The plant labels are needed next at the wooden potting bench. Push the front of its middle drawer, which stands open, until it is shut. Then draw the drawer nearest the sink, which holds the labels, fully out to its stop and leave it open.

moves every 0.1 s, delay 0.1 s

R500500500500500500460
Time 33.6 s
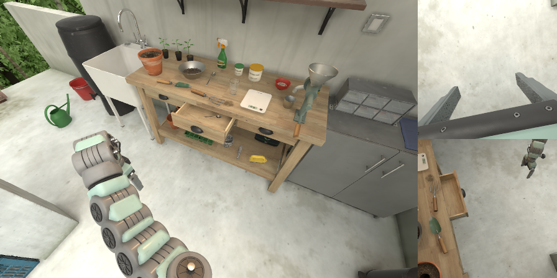C550 R416674332500600500410500545110e444607286

R500501499499498499460
R500501498499494498460
R500501497498490496500
R501502496496486495460e502491513
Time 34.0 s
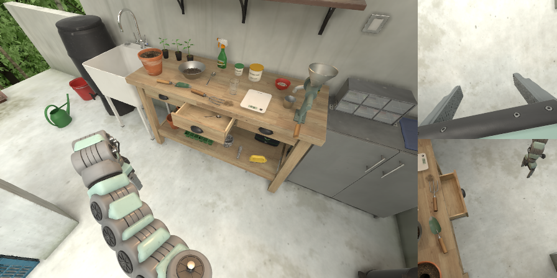C550 R416674331502600499408502539096e444607287

R500503496496484494460
R501504495495483493460
R500503494495483494460e497485514
R501503495496483494460e498480514
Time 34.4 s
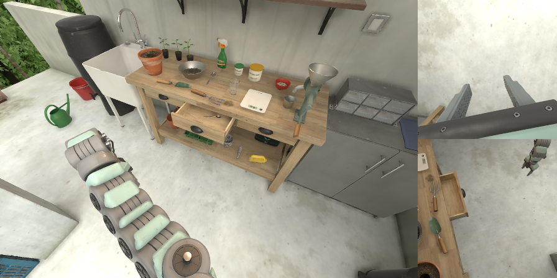C550 R416676329512599494402513516060e443603293

R503502495496483494460e495477513
R499502495496483494460e488476510
R500502495495483493463e482477509
R500503495495483494500
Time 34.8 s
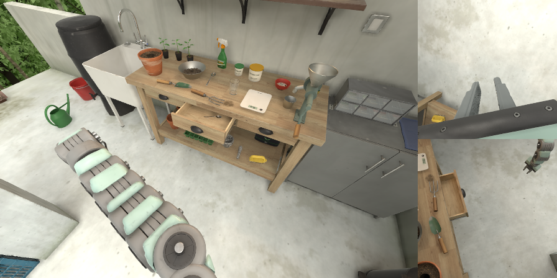C550 R417677327524597493403523490024e440594298

R501502495496483494500
R501502496496483494500
R501502496496483493500
R500503496496483493500
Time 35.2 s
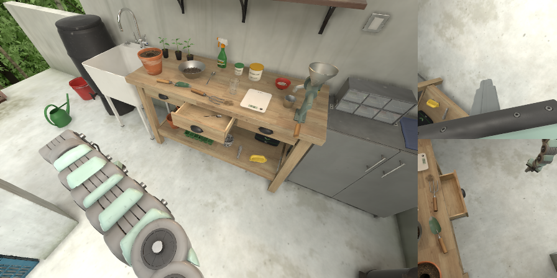C550 R417677326534594494411530465000e432588298

R501503496496483493500
R500503496496483493500e476492492
R501503497496483493500e475489492
R499501497496483494500
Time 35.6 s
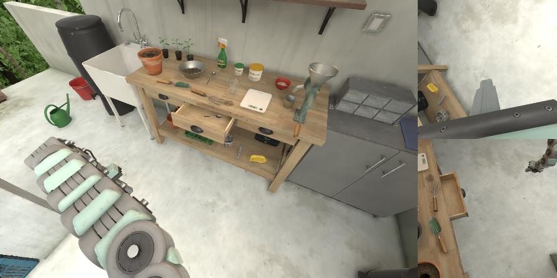C550 R417679324544590497426535442000e423588295

R500502496496483493500
R501503496496483493500
R500502497496483493500
R501501498496483493500
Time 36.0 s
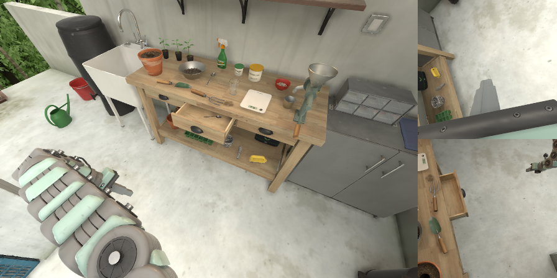C550 R417681322552585504447537424000e416589291

R500502497496483494500
R499503497496483494500
R499502498496483493500
R498503497496483493500
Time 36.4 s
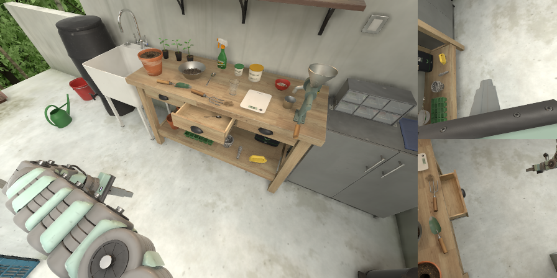C550 R417682321558580513471535411000e411591286

R500503497496483494500
R500503497496483494500
R499502498496483493500
R498502497496483493500e496504485
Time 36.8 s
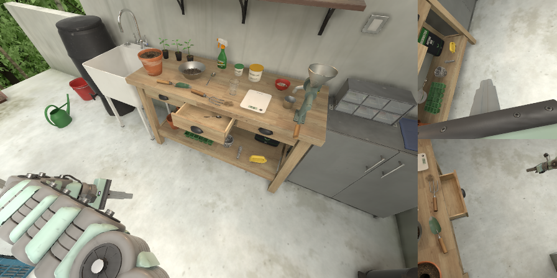C550 R417683320561576523498531405000e407592280

R499503497495483493500
R500503497495483493500
R498502498496483494500
R498503497496483494500
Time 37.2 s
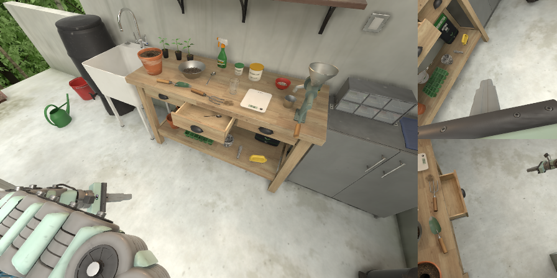C550 R417682319562572532521525405000e405592274

R499503497496483493500
R498503497495483494500
R497502498495483494500
R498502498496483493500
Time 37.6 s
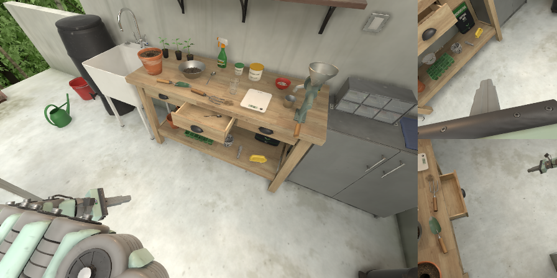C550 R416684318558568544549514414000e404592267

R497504496496483494500
R497504496496483494500
R499502498496486494500
R498502498497489496500
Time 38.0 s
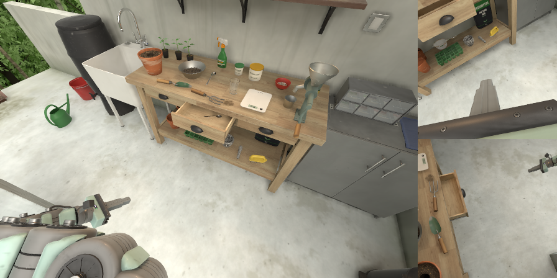C550 R415685317552566554570504428000e403591260

R498500499498493498500
hold
hold
R501501500
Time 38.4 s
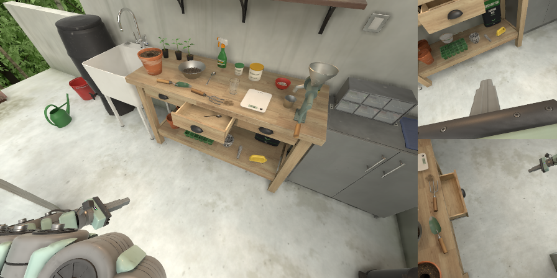C550 R414685316549566557576500435000e403591256

hold
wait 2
B504500501
B511499503
B519498505
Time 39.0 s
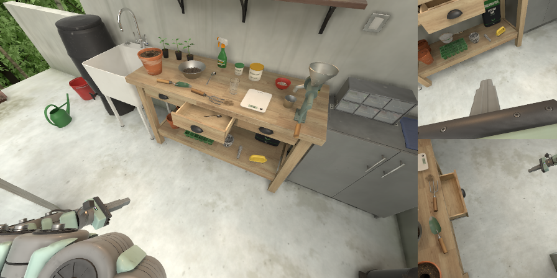C550 R414686316549566557575500434000e403591256

B526497506
B532496508
B539495510
B545495511
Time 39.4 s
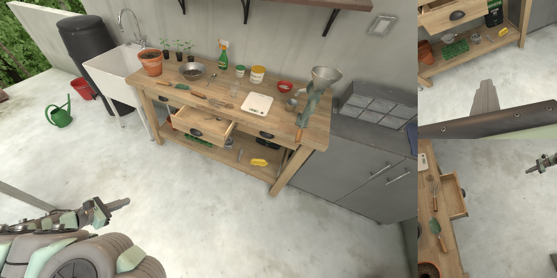C550 R414686316549566557575500434000e403591256

B550495513
B555495514
B560494515
B563493516
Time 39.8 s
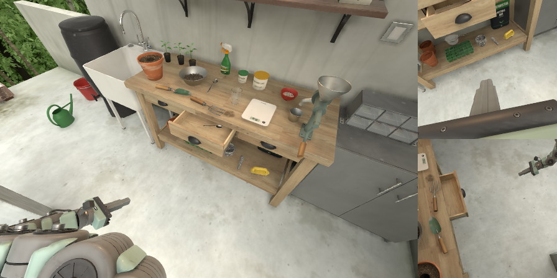C550 R414686316549566557575500434000e404591258

B566493517
B568493517
B570493517
B571493518
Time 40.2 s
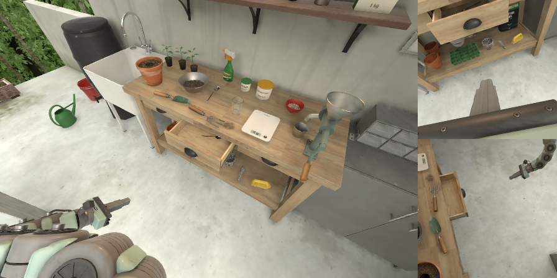C550 R414686316549566557575500434000e404591259

B571493518
B570493518
B568493517
B566494516
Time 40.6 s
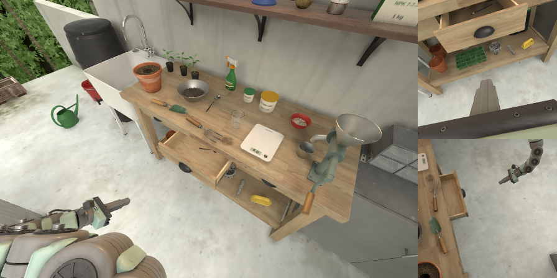C550 R414686316549566557575500434000e404591259

B563494516
B559494515
B554494514
B550495512
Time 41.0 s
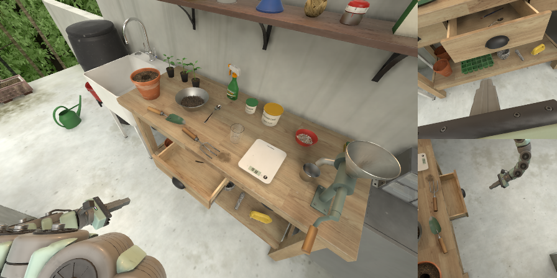C550 R414686316549566557575500434000e403591256

B545495511
B538496510
B531497508
B525497506
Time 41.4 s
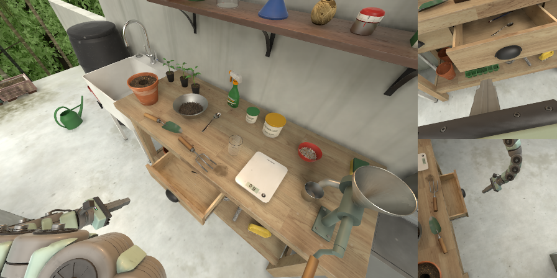C550 R414686316549566557575500434000e403591257

B518498505
B511499503
hold
hold
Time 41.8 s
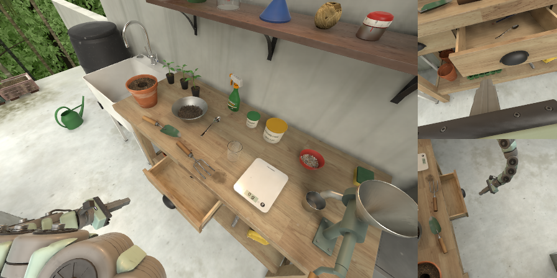C550 R414686316549566557575500434000e403591256

hold
hold
hold
hold
R504510505
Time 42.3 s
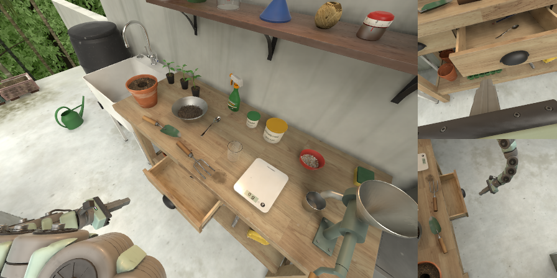C550 R414686316549566557575500434000e403591256

R509521510
R516532517
R519538523
R524540528e526540532
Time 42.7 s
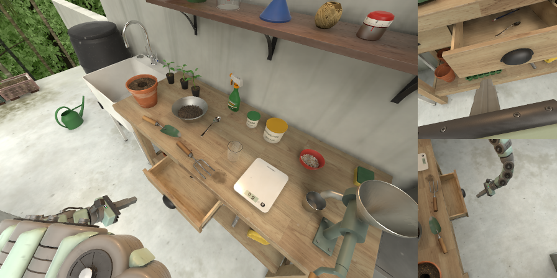C550 R418693320550566557575500434000e405598262

R526535532500500501500e529535532
R528524533e530524528
R525513532e528513524
R524505529
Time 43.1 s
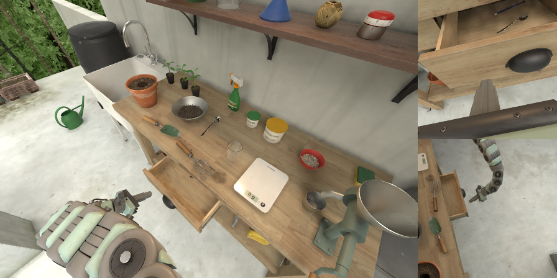C550 R430708334551566556575499433000e417612275

R522502527501500500500
R524501529502500499500
R501501500500500500510
R502500501500500500505
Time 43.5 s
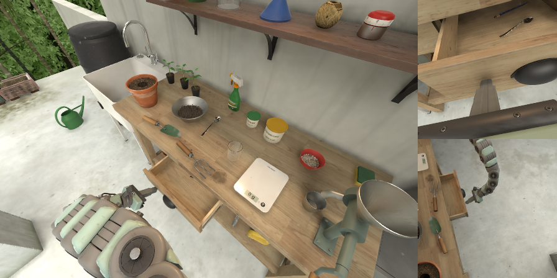C550 R434709339550566556575500434000e421613280

hold
R500500500
hold
hold
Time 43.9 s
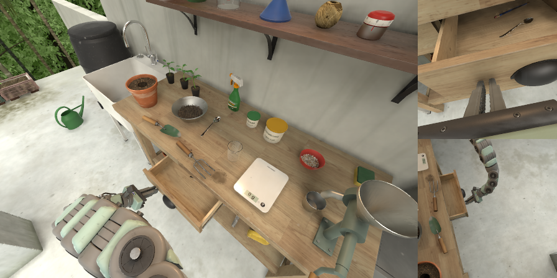C550 R435709339550566556575500434009e421613280

hold
R501500501
R503500503
R504500505
R506500507501501499500
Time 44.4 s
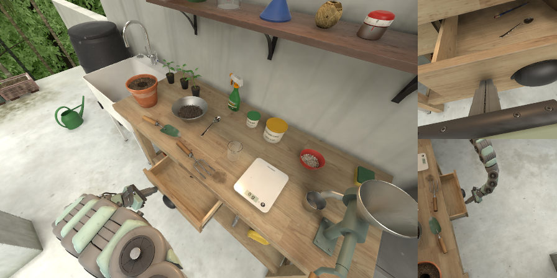C550 R435709340550566556575500434000e422613280

R509500510
R511500512
R513500514501500499500
R515500516
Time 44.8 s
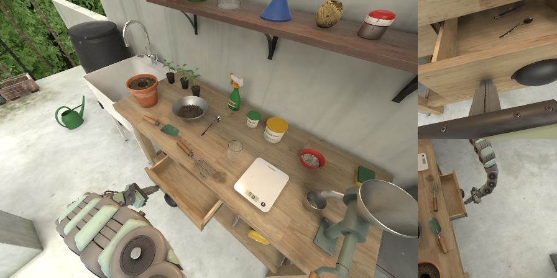C550 R437709342551565556575500433000e423614282

R518500519501500499500
R522500523502500498500
R527500529502500498500
R530500532502500498500
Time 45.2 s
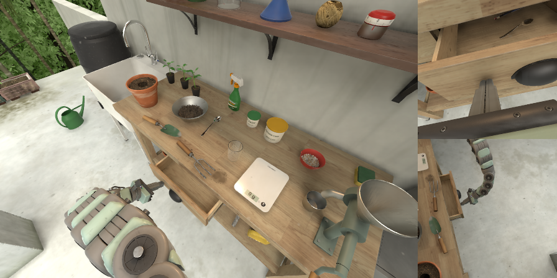C550 R442709348551564558575500434000e426615286

R534500536503501498500
R535500537503501498500
R533500535502500498500
R531500532502500498500
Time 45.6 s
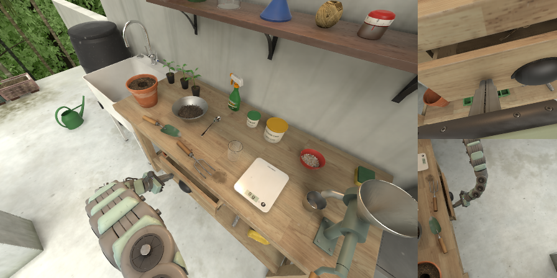C550 R452710359553561559574500433000e434619294

R527500528502500498500
R523500524502500498500
R515499515
R508499507
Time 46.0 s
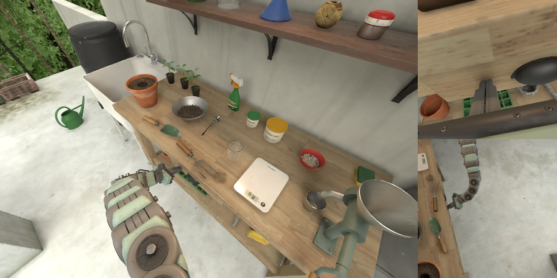C550 R464710372555558560574500433000e441623299

hold
hold
R505499504
R506499505
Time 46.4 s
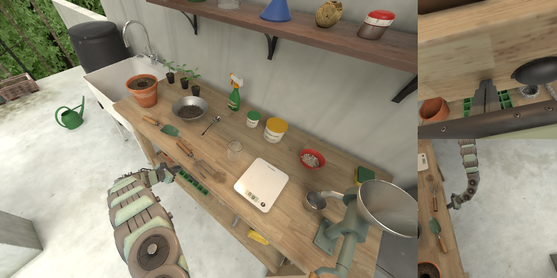C550 R465710373554558561575500433000e442623300

R508498507
R509498508
R509498508
R508498508
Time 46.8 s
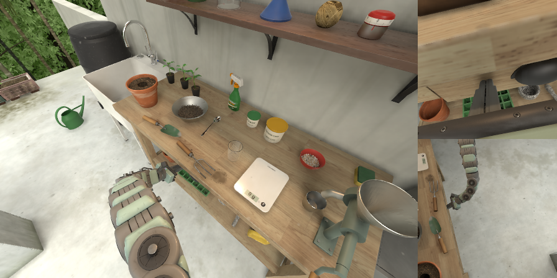C550 R466710375554558561575500433000e443623300

R506499506
R504500505
R504500505
R505500506
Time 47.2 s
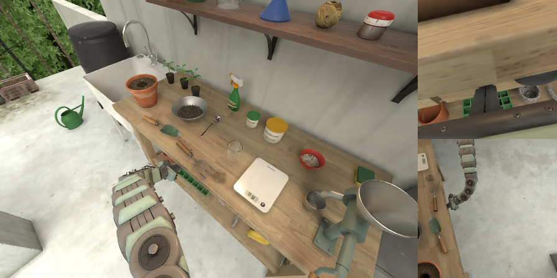C550 R468710377555558561574500433000e444624301

R507499508
R508499510
R502499502
hold
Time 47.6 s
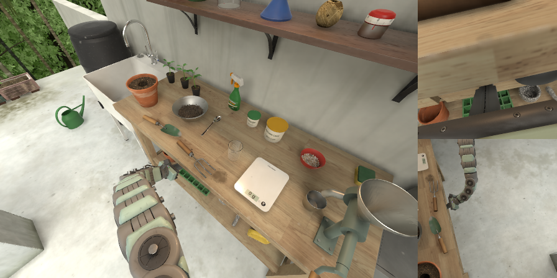C550 R469710377555558561574500433000e445624302

hold
hold
hold
hold
R495499494500500500540
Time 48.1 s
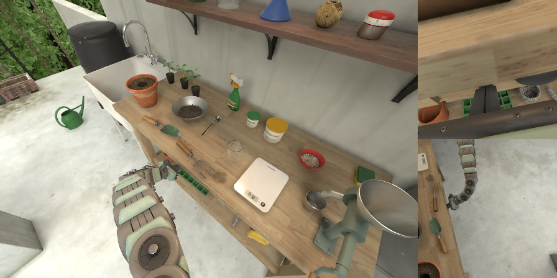C550 R468710377555558561574500433000e444624302

R487499485500500500540
R476500474500500500540
R473499470500500501540
R478497475499501501540
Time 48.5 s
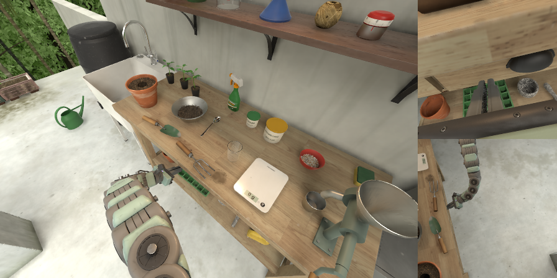C550 R461710369554558561575500434009e440622298

R486496483499501500540
R492497491499500500540
R497499496500500500540
R501500500500501500540
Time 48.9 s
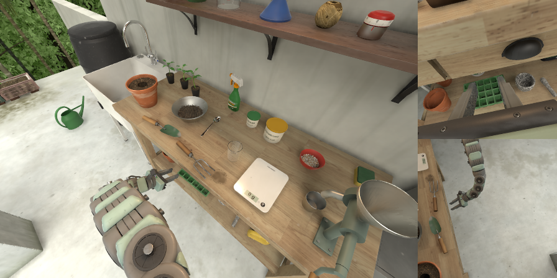C550 R456708363554559561575500434045e435619294

R500500501500500500540
R499500500500500500540
R500500500500500500540 B501506500
R501500500500500500533 B504515500
